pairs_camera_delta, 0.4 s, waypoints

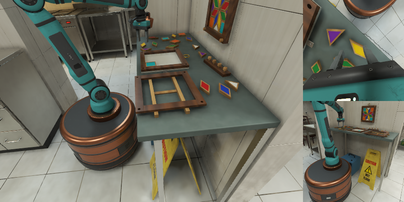R -60 -428 1042, 7 78 62, -85 -28 45, 57. Camera 1232, -6 -77 -63

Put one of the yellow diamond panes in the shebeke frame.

position x=-4 y=-11 z=+26 rotation rx=+0.2 ry=-3.1 rz=-2.6
